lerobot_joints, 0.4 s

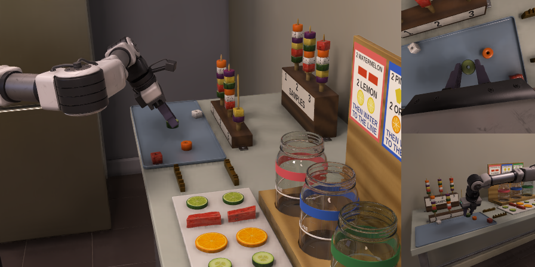R joints 38 96 -90 131 -115 81 83, 670 193 69, 49 11 -87, 22 -97 0, 31. Torso joints 624. Base. Camera 839 -1265 643, -6 92 -39, 100 5 -4
{"j1.pos": 38.1, "j2.pos": 96.4, "j3.pos": -89.9, "j4.pos": 131.0, "j5.pos": -115.1, "j6.pos": 81.3, "j7.pos": 83.3, "grip.pos": 28, "t1.pos": 624.5, "forward.pos": 0.0, "left.pos": 0.0, "turn_left.pos": 0.0}

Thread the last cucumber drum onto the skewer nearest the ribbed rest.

{"j1.pos": 37.2, "j2.pos": 100.7, "j3.pos": -81.9, "j4.pos": 119.7, "j5.pos": -105.6, "j6.pos": 81.9, "j7.pos": 72.2, "grip.pos": 24, "t1.pos": 624.5, "forward.pos": -0.2, "left.pos": 0.0, "turn_left.pos": 0.0}
